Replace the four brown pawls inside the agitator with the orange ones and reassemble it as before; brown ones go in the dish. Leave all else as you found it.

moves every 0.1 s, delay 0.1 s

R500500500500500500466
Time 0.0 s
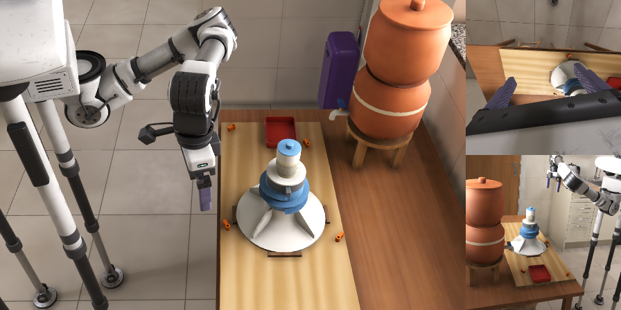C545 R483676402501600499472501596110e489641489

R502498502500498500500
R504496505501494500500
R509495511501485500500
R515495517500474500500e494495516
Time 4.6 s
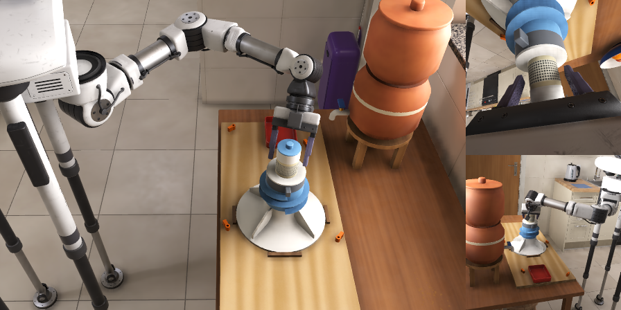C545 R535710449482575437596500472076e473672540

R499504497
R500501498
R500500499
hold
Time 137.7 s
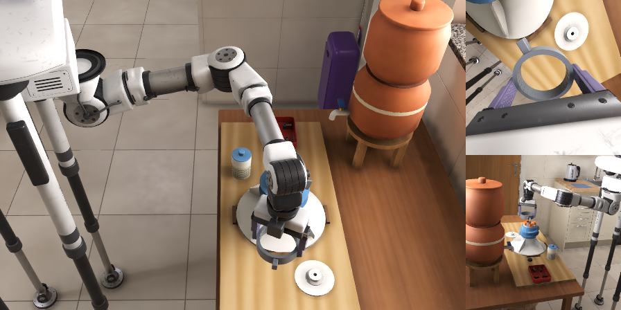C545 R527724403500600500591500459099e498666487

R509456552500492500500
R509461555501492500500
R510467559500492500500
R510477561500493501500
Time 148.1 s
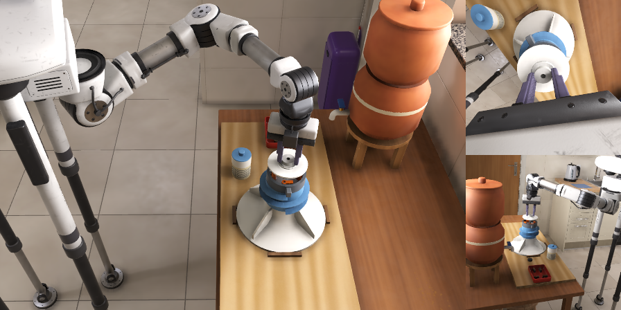C545 R535707449500600500597500477030e484658523

R499505500
R499506500
R500506500
R500506500
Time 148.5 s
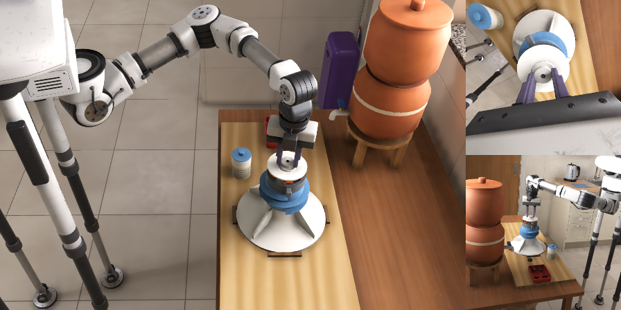C545 R535709449500600500597500477030e484658523

R500505500
R500505500
R500505500
R500506499
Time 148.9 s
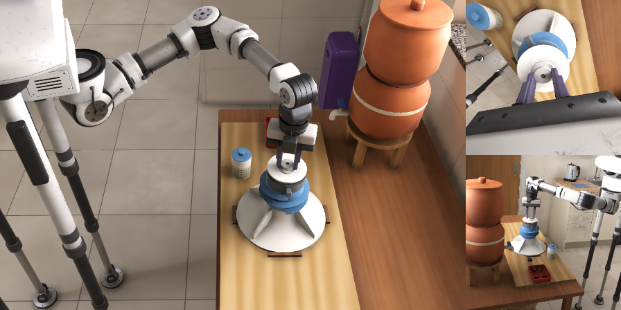C545 R535712449500600500597500477030e484659523

R500506499
R500505500
R500504500
hold
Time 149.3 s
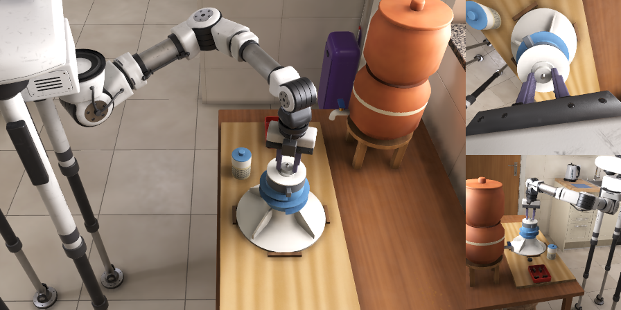C545 R535714448500600500597500477030e484660523

hold
hold
R500500500500500500514
hold
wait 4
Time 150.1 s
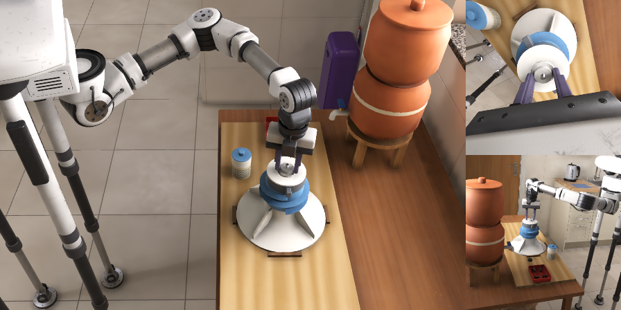C545 R535714448500600500597500477043e484660523

R500495500
R500487500
R501479506
R503476517500499500500e492492508
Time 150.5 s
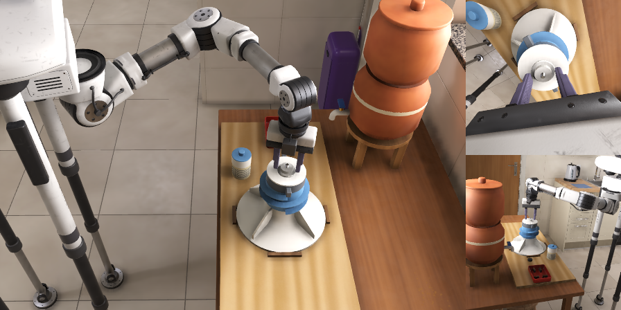C545 R535712448500600500597500477044e484659523

R507484533500497500497e488499517
R510501548500495500500
R511521556500493500500
R510537555500491500500
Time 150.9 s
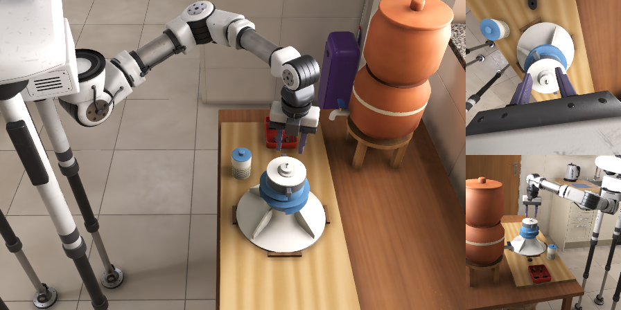C545 R537706460500600500598500480042e480658529

R509547548500491500500
R508553543500491500500
R507557538500491500500
R506560534501491500500
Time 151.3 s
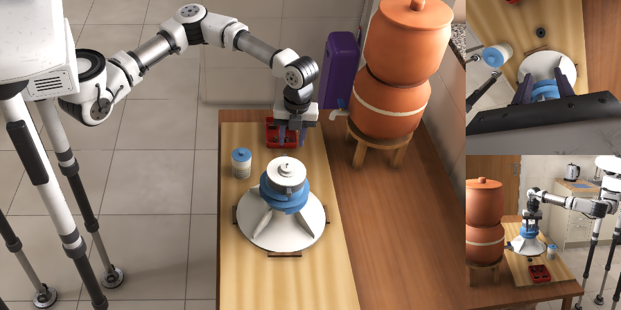C545 R541723480500600500600500492041e473667540

R505558527501492500500
R504552520500494499500
R502541513
R501528507500498500500
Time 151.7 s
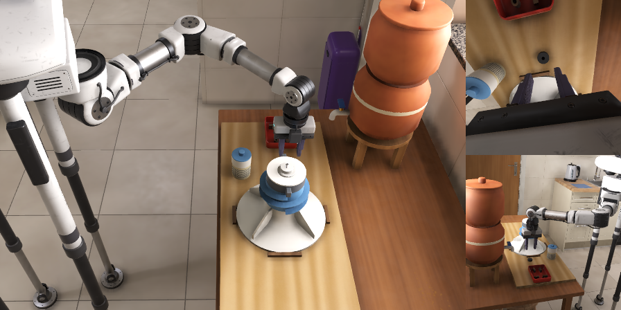C545 R544746492500600500600500503041e471678544

R501516503
hold
hold
hold
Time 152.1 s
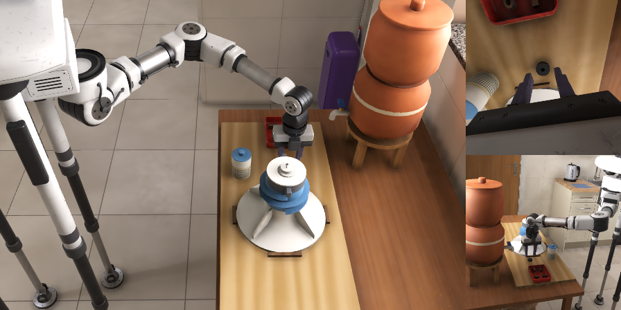C545 R544755494500600500600500505041e471682544

hold
R499506500
R499513500
R499518500
R500517499
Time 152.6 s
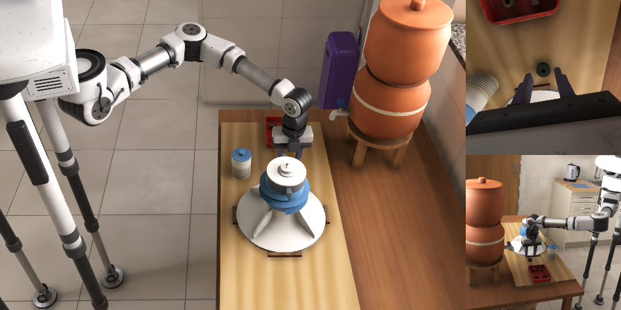C545 R544757494500600500600500505041e470683544

R500513499500500499500
R500509500500500499482
hold
hold
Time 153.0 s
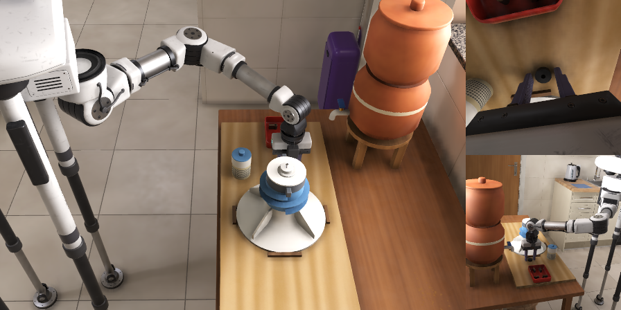C545 R544763494500600500600500505041e471686544

hold
hold
hold
R500499500
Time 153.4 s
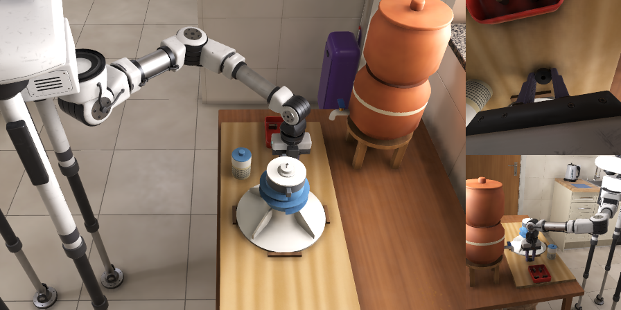C545 R544763494500600500600500505029e471686544

R500495500500500500491e500502500
R500489499
R502477495
R505465490500499500500
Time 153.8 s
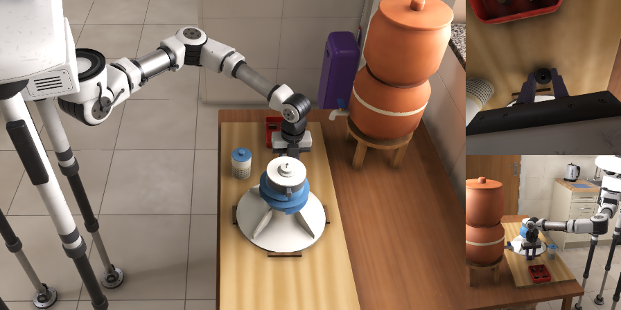C545 R544760494500600500600500505029e470686544

R507451482500497500500
R508444476500496501500
R507440470500495501500
R505441467500494501500
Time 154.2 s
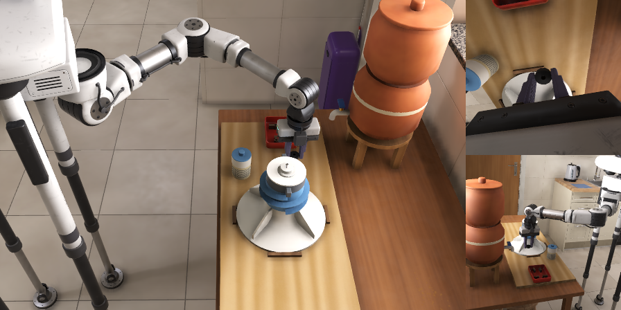C545 R547740486500600500600500509029e474677541

R502442465501494500500
R499444463501494500500
R494446459500494500500
R489451456500494500500
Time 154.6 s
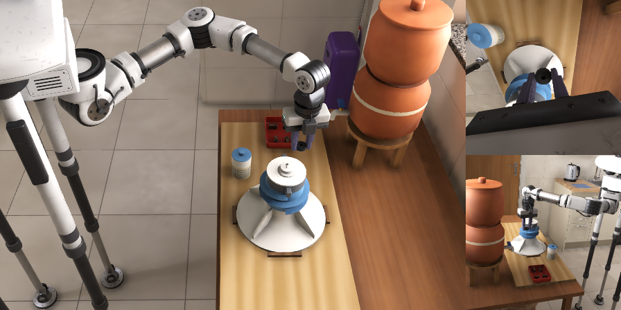C545 R547717471500600500598500518029e479665532

R482461454500495500500
R476473455500496500500
R476491464e505495489
R481506476
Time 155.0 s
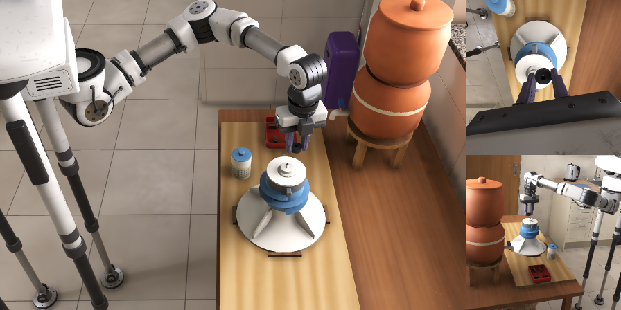C545 R539702453501600500597499524029e482655524

R489515488
R496513496
R499508500
R500503501500499500500
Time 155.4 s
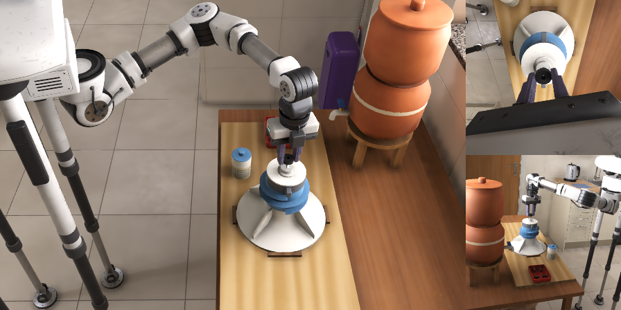C545 R535707449500600500597500524029e483656523

hold
hold
R501503500
R501506500
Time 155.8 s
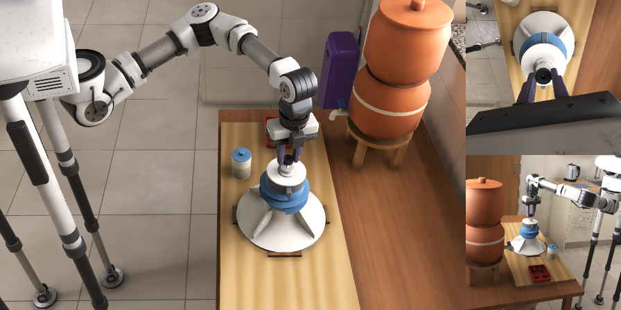C545 R535707449500600500597500525029e483657523

R500507500
R500506500
R500504500
hold
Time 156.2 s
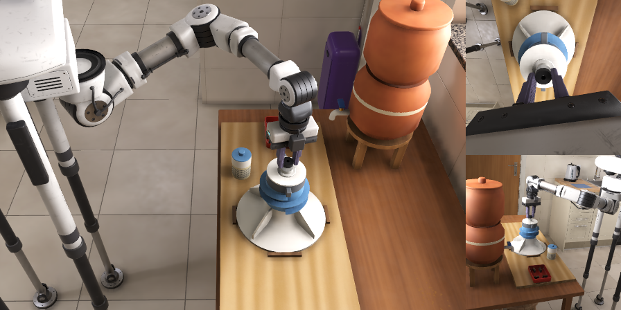C545 R535710449500600500597500525029e484658523

R500501500
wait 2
R500501500500525500500
R500501500499550500500
R500501499499563501500
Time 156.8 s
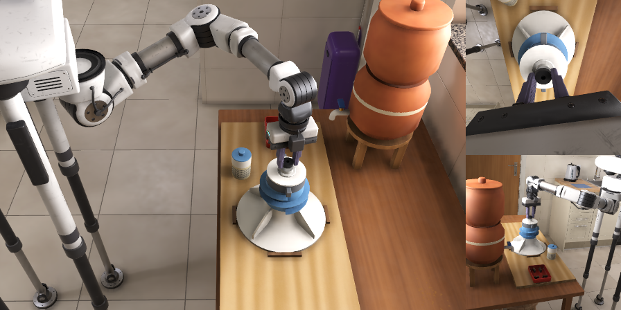C545 R535710449500600500599499515029e484658523

R500501499499564501500
R500501500500565500500
R500501500499565500500e504515500
R500501500499564501500
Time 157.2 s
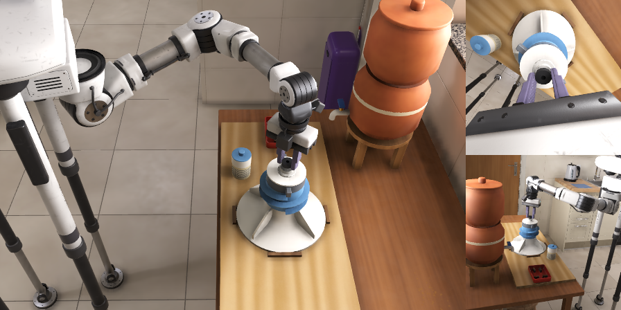C545 R535710449500600500574500433029e485663523

R500501499499564501500
R500501499499564500500
R500501499499564500500
R500501499499564500500e499499501
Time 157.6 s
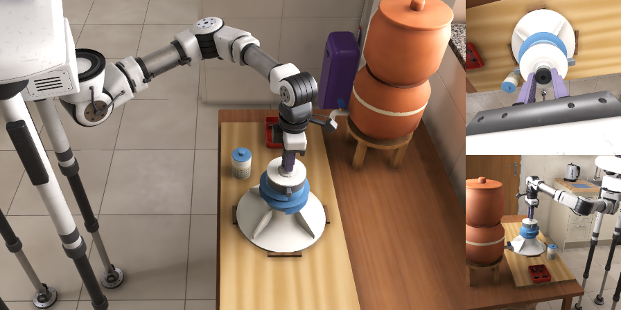C545 R535710449500600500495500400029e486667523

R500501499499564500500
R500501499499564500500
R500501499499564501500
R500501499499564501500e500500500
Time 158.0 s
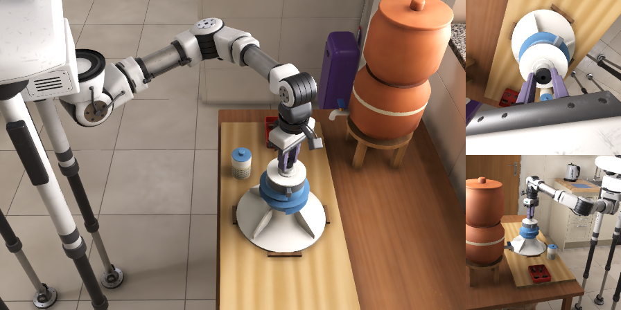C545 R535710449501600501420501440029e486668523

R500501499499564501500e498492501
R500501499499564501500
R500501499499564501500
R500501499499564501500
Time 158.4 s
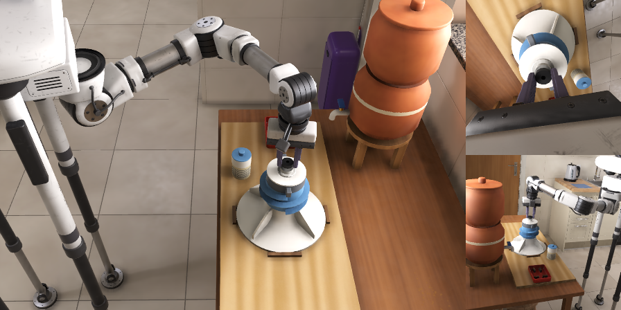C545 R535710449501600501403501525029e486666523

R500501499499564501500e500501500
R500501499500564501500e499493499
R500501499500564501500
R500501499500564501500
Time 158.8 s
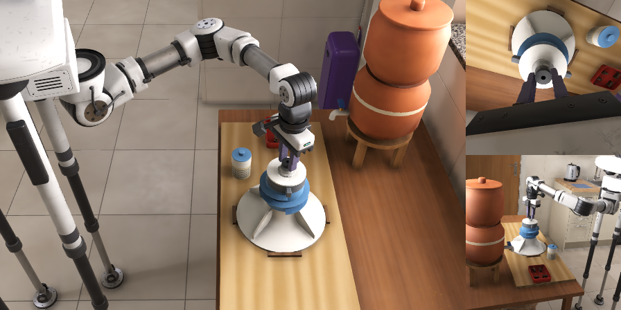C545 R535711449501600500458500591029e486667523

R500501499500564500500
R500501499499564500500
R500501499499560500500
R500501499500540500500
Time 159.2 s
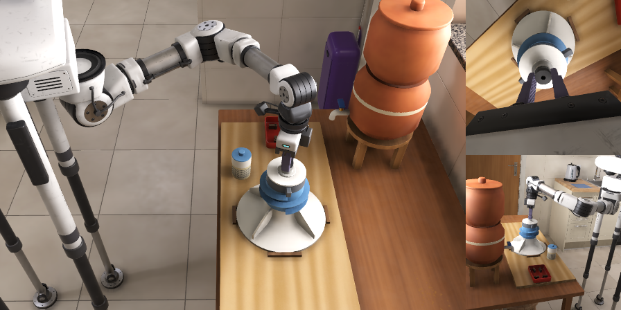C545 R535711449500600500553500585029e486670523

hold
hold
hold
R500501499500500500511
hold
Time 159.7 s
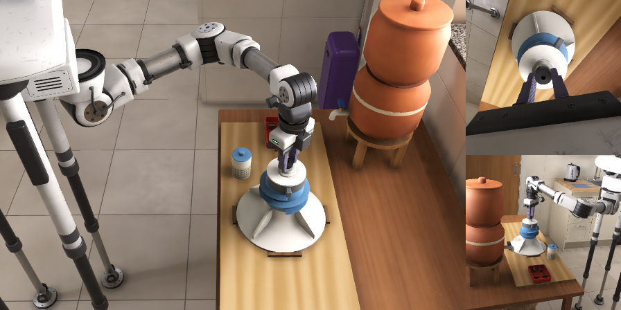C545 R535711449501600500572499569029e487670523

hold
hold
hold
hold
R500499501500487500500
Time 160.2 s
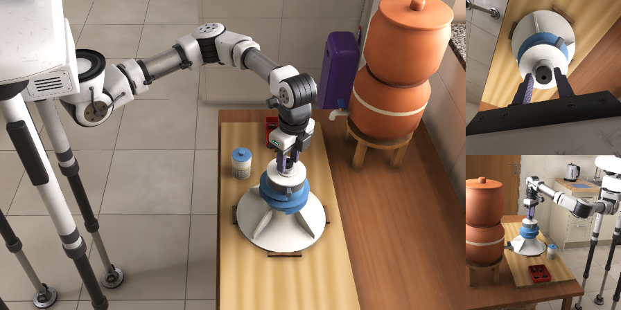C545 R535711449500600500572499569040e487671523

R500500501500463500500
R500500501500444500500
R500500500500437500500
R501500500500436500500
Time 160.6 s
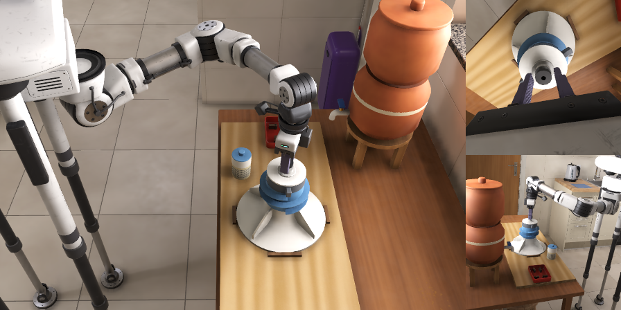C545 R535711449500600500526500596040e486669523

R501500500500436500500
R500500500500436500500
R500500500500436500500
R500500500501436500500
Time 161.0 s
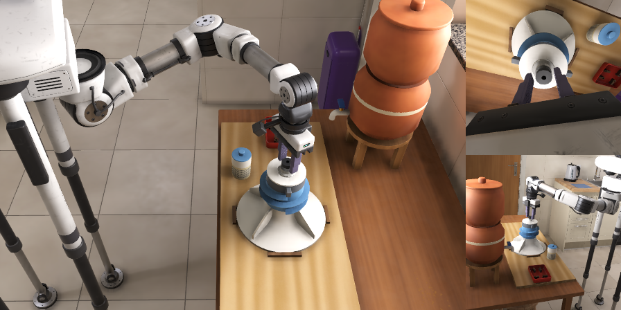C545 R535711449500600500442500581040e485665523

R500500500500437500500
R500500500500437500500e498492500
R500500501500436500500
R500500500501436500500
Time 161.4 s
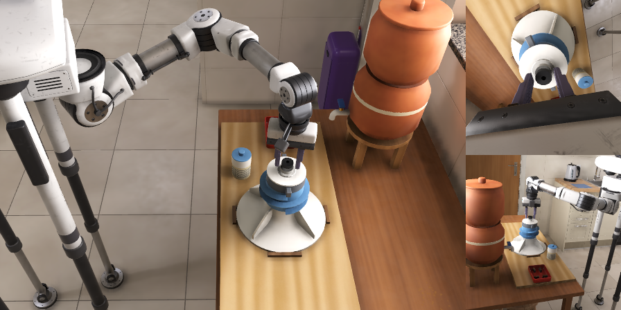C545 R535711449500600500400500507040e484661523

R500500500501436500500
R499500500500436500500
R500499501500436500500
R500500500500436500500
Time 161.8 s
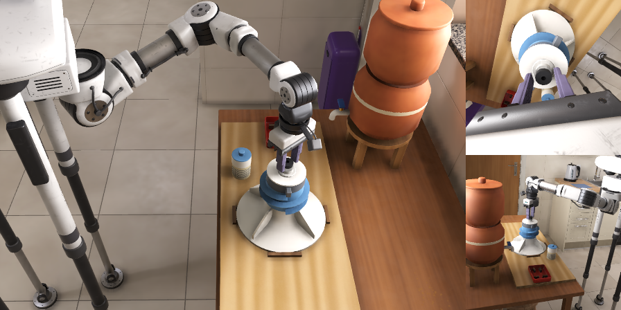C545 R535711449500600500432500427040e483656523

R500500499501436500500e500498499
R500500499501436500500
R500500500501437500500e499497499
R500500501501437500500e499500501
